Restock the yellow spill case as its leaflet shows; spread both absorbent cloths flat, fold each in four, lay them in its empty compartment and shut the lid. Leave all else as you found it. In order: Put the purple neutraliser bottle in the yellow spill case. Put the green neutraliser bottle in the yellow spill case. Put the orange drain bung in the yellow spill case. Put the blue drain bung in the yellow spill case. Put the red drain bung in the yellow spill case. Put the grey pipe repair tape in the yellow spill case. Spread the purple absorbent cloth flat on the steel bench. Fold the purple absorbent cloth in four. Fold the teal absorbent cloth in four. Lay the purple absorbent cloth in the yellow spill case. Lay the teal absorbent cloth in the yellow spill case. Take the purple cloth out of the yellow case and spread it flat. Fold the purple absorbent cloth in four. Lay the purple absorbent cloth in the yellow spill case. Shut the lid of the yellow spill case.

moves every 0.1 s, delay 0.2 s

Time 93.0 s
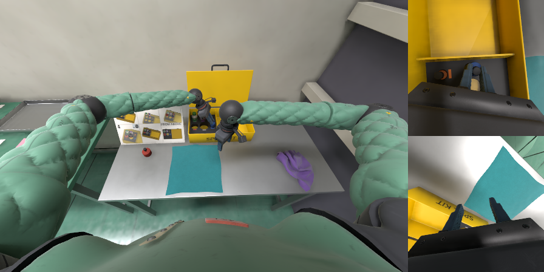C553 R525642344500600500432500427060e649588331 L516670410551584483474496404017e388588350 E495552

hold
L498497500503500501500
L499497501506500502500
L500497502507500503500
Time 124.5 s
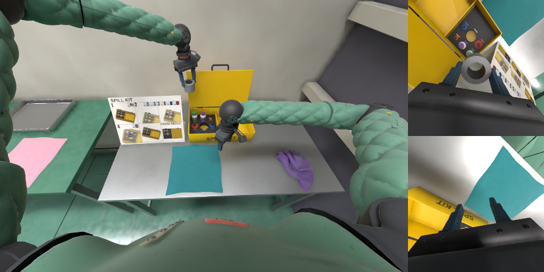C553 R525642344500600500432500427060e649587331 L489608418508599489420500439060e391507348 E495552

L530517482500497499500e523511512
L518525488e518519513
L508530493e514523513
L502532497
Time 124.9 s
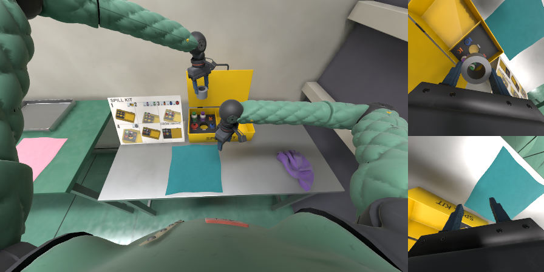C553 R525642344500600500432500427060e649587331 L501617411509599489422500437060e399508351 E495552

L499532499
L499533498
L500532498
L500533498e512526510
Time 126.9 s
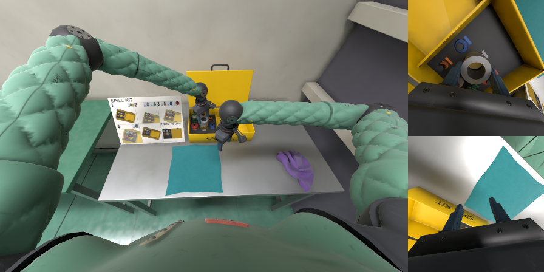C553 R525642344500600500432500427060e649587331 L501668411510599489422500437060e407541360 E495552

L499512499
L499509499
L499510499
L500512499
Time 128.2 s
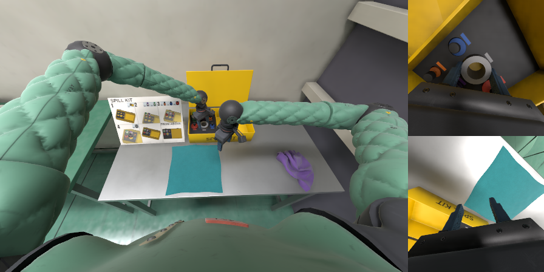C553 R525642344500600500432500427060e649587331 L501680411510599489422500437060e409550361 E495552

hold
L500498499
hold
L499490499501500501500e501505500
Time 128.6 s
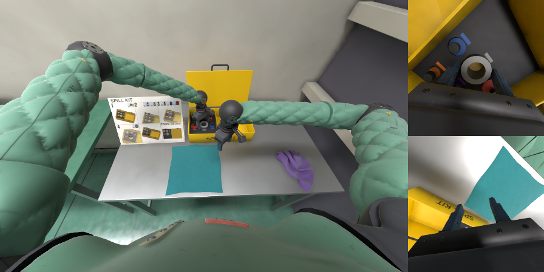C553 R525642344500600500432500427060e649587331 L501680411510599489422500437072e409550361 E495552

L498475499503500503500e496498499
L498460500505500504500
L498450500506500505500
L498443501506500505500
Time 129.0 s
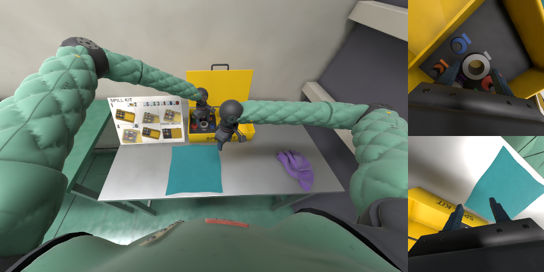C553 R525641344500600500432500427060e649587331 L501668411506600494422500437072e407544360 E495552

L498443500505500504500
L495449495503498503500e499468495
L490462486501495502500
L485474479500490500503
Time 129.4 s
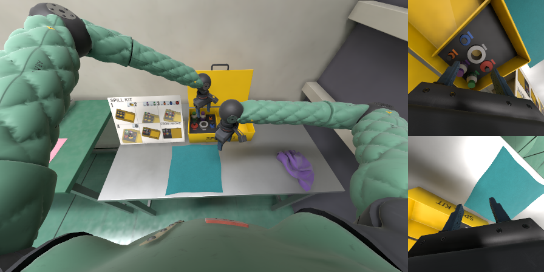C553 R525642344500600500432500427060e649587331 L500649411500600500423500436072e405526358 E495552

L481487473500485500500
L479494470500482500500e480497493
L478498467500481500494e471508492
L477499466500481500493e471507491
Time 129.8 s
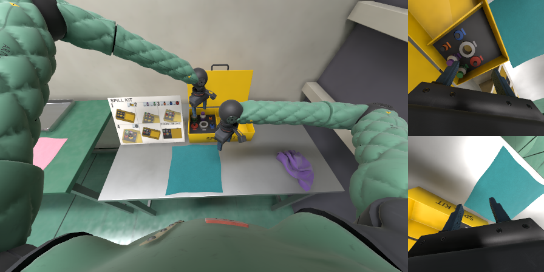C553 R525642344500600500432500427060e649587331 L491642400500600501440501420075e397517354 E495552

L477499465499482500500e478500491
L476498464499481500500e475503490
L477499465500481500500e468514489
L476500465500481500500e468513488
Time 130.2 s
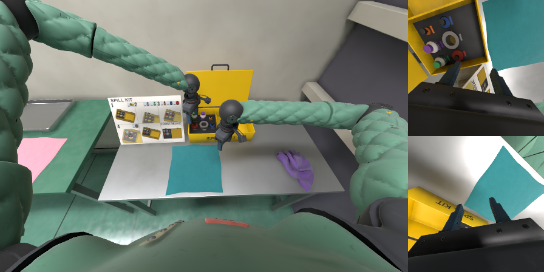C553 R525642344500600500432500427060e649587331 L483642387500600500461500408068e384516349 E495552

L476499466500482500500e471509487
L476498466500482500497e472509486
L476499464499481500500e471512485
L476499464499481500495e470514484
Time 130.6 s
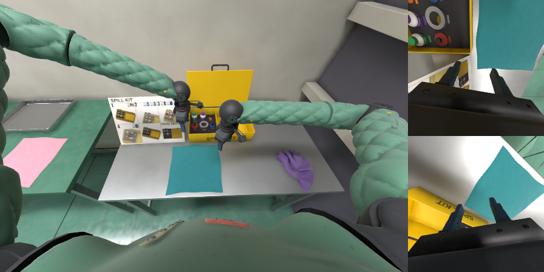C553 R525642344500600500432500427060e650587331 L472642371500600501492501400068e370519342 E495552

L477499465500481500500e470515483
L477499466500481500500e469516481
L476500465500481500500
L476500465500482500500e469517478
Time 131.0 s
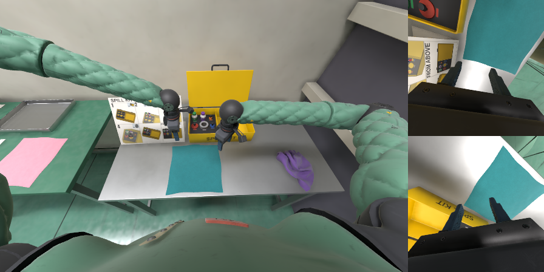C552 R525642344500600500432500427060e650587331 L462642357500600501520501402063e356524334 E495552

L476499465499482500500e467525475
L479499468499483500497e470523476
L482500474500486500500e479513481
L488499482500490500500
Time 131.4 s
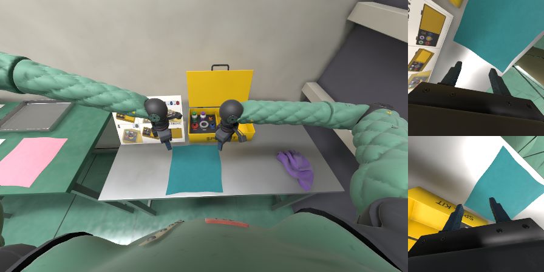C552 R525642345500600500432500427060e650587331 L452642344500600500544500410060e342531324 E495552

L495499491
hold
hold
hold
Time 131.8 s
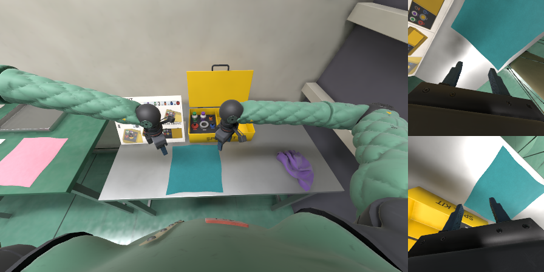C552 R525642345500600500432500427060e650587331 L450642341500600500550500413060e338533320 E495552

hold
hold
B500500497
B499501489
B497503478
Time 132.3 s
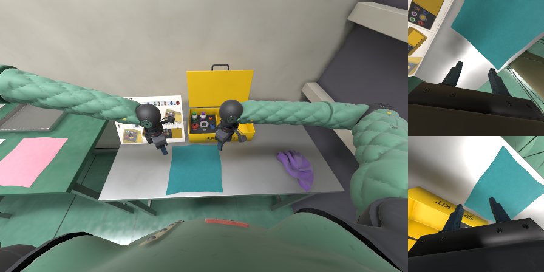C552 R525642345500600500432500427060e650587331 L450642341500600500550500413060e339533320 E495552

B495505466
B494506455
B493507445
B492508436
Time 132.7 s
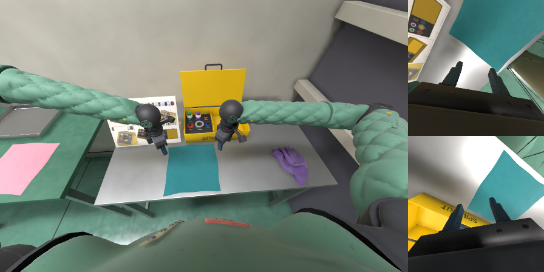C552 R525642344500600500432500427060e650587331 L450642341500600500550500413060e339533320 E495552

B491509430
B490510424
B490510423
B489510420
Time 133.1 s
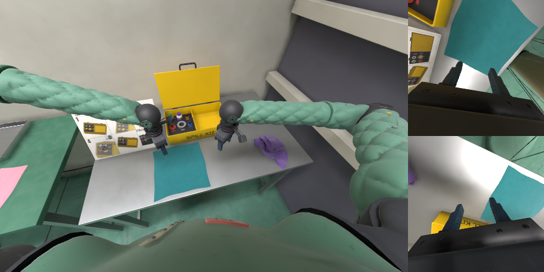C552 R525642345500600500432500427060e653587326 L450642341500600500550500413060e341533324 E495552

B490510421
B490510424
B491510428
B492508436
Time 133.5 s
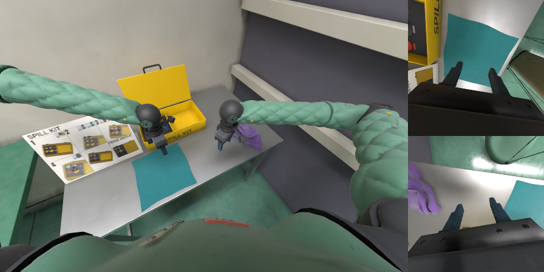C552 R525642345500600500432500427060e650587331 L450642341500600500550500413060e338533320 E495552

B493507443
B493506452
B495505463
B497503475
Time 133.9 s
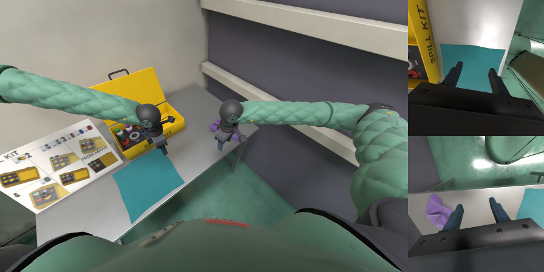C552 R525642345500600500432500427060e650587331 L450642341500600500550500413060e338533320 E495552

B498502488
hold
hold
hold
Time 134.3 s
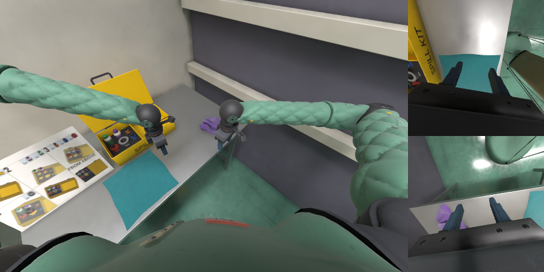C552 R525642345500600500432500427060e650587331 L450642341500600500550500413060e338533320 E495552

hold
hold
B500500500
Re499488505
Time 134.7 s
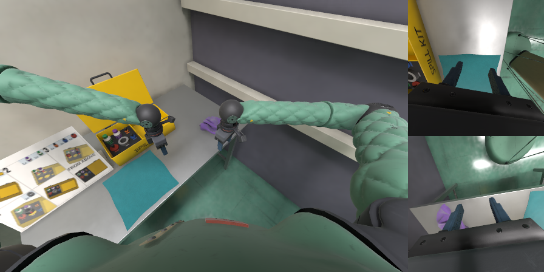C552 R525642345500600500432500427060e650587331 L450642341500600500550500413060e338533320 E495552

Re499477509
Re498474510
Re498476509
Re497475509
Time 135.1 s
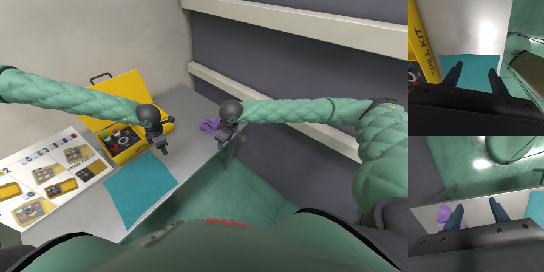C552 R525642345500600500432500427060e650580334 L450642341500600500550500413060e338533320 E495552

Re496475509
Re495474509
Re496475508
Re495475508
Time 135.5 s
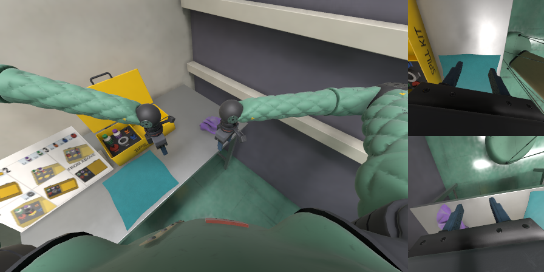C552 R525642345500600500432500427060e649569337 L450642341500600500550500413060e338533320 E495552

Re494475508
Re493475508
Re492474508
Re491474509
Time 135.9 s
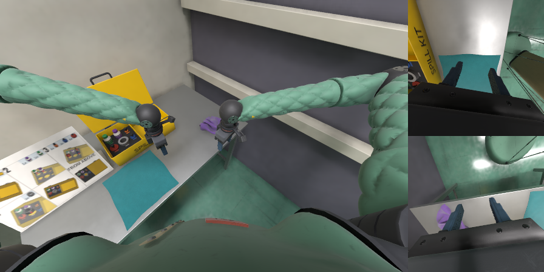C552 R525642345500600500432500427060e647558340 L450642341500600500550500413060e339533320 E495552

Re491474508 Le502501502
hold
hold
hold
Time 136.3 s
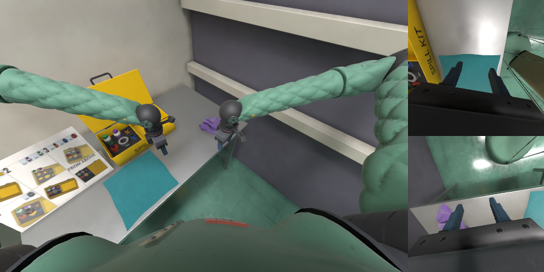C552 R525642345500600500432500427060e645547342 L450642341500600500550500413060e339532320 E495552

hold
R505488509500498500503e503492497 L502488498500496500503
R509477521500495500496e507483493 L503476498500491500496
R512469530500493500500 L506468498500487500500
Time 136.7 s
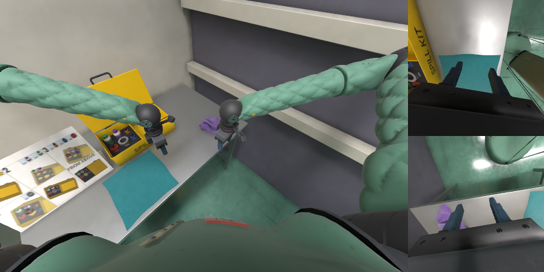C552 R527639348500600500433500425063e645546341 L451639341500600500553500415063e339531319 E495552

R513467535500492500491 L511466499500485500496
R510470544500491500500 L522470505500485500500
R504477549500491500500e495489503 L534478512500485500500e531487529
R499485552500492500500e487491510 L542485518500485500500e541489537
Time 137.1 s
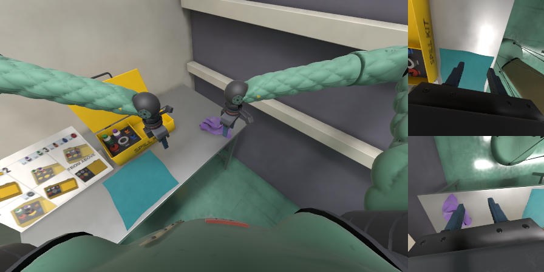C552 R531626365500600500443500418054e650539338 L457626343500600500570500429053e341525321 E495552

R496489554501492500495e483495514 L548488521500485500496e547493540
R494493551501492500500e480500516 L550492520500486500500e548498539
R493493548501492500500e478501517 L550494520500487500500e548499536
R492495547500493500500e476502518 L550495520500488500500e548501534
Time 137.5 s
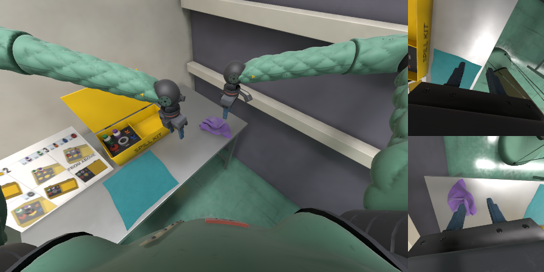C553 R530623387500600500453500412049e644536341 L478623350500600500584500445049e359521335 E495552

R491497545501494500497e475504519 L549497519500488499496e548504530
R490498546501494500500e473507520 L550498520501488499500
R490500545501493500500e471507520 L549500522501489500500
R490502544501493500500 L549503523501489500500
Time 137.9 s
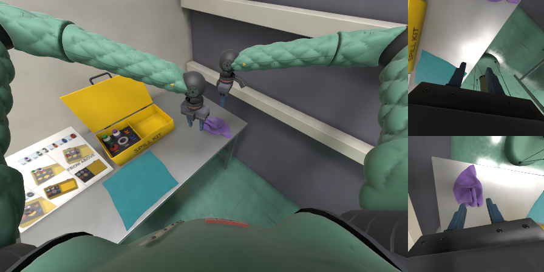C553 R527622405500600499461499408046e636536347 L496622358500600500591500459045e380520348 E495552

R491505543501494500497 L547505522500490499497
R490507542501495500500 L548508524500490499507
R491512539501495500500 L546512524501490499500
R492517535501495500500 L542517524501491499500e547521516
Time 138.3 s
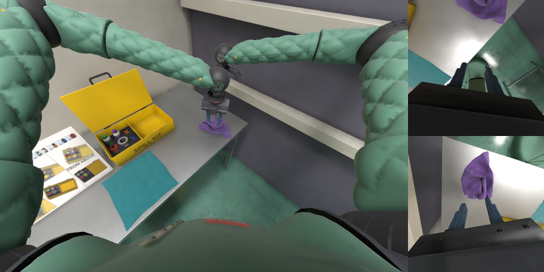C553 R524624424500600499470499405043e625538354 L518624368499600499597500474042e401524356 E495552

R493523532501495500500 L540522525501492499500
R495530525501496500500 L535529525501493500500
R497536518501497500503 L527536524501495500503
R498542510e480527510 L520543523501497500500
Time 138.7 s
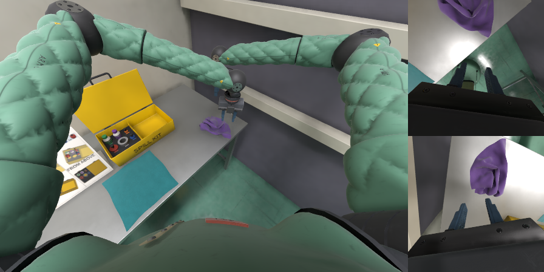C553 R521637439500600499477499403043e616545359 L537636380499600500599501487045e419532361 E495552

R499546502e482528507 L512547521501499499495e516527503
R500547498501500500494e485532506 L508548520e521540504
R501546497e484532506 L507546520
R501541498 L506542515
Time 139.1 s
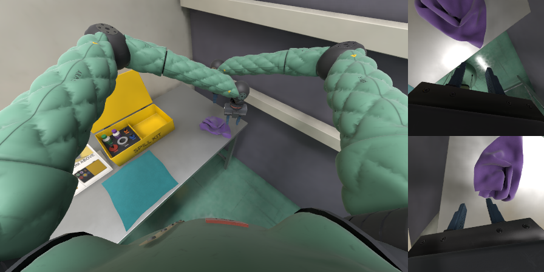C553 R521654440500600500478500402040e611555361 L543654388500600500599500489044e430544363 E495552

R500530498 L504531513
R500516498 L501517507
L500505501
hold
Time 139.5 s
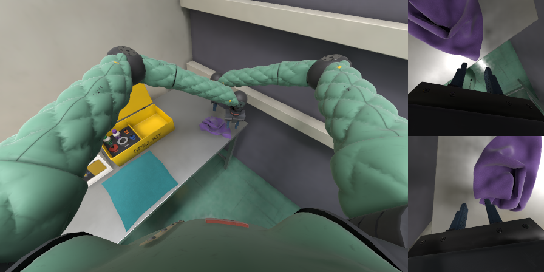C553 R522668440499600500478500402040e609562361 L545668393500600500599500489040e435556363 E495552

hold
hold
hold
hold
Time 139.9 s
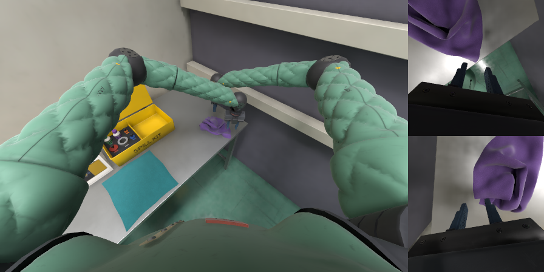C553 R522668440499600500478500402040e609562362 L545668394500600500599500489040e436556364 E495552

R498498499
hold
hold
hold
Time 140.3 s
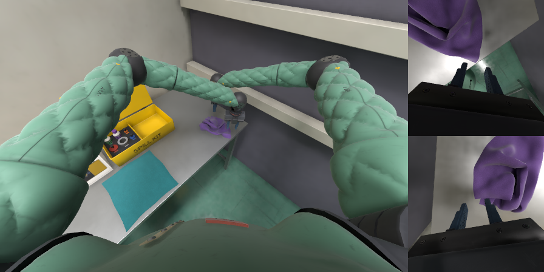C553 R521668440499600500478500402040e609562361 L545668394500600500599500489040e436556363 E495552

hold
R499514499499501500500 L499514499500502501503
R497530499499503500503 L500530498500504501503
R497538499499503500500 L500537498500506501503
R496535500499503500500 L499535499500505501497
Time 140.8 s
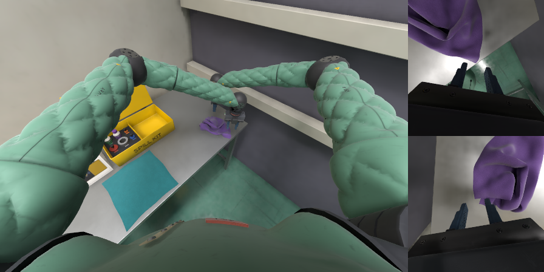C553 R521674440499600499476499403040e607566362 L546674394499600500599501486041e438560364 E495552

R497525500500502500496 L499526498501503501500
R498516499 L499517497501502500500
R499511498 L499512498
R499511497 L499511498
